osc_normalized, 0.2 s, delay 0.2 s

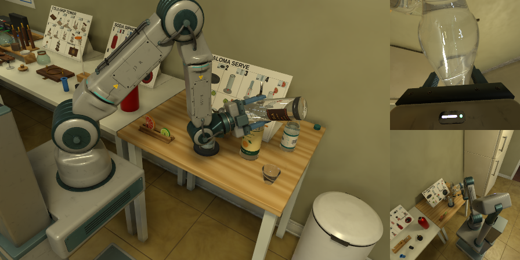R 513 -339 294, 79 -58 21, 9 44 89, 68. Base. Camera -302 -602 774, 69 44 -57, 57 -82 4

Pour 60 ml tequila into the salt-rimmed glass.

[0.000, 0.000, 0.000, 0.000, 0.000, 0.000, 0.06, 0.000, 0.000, 0.000]
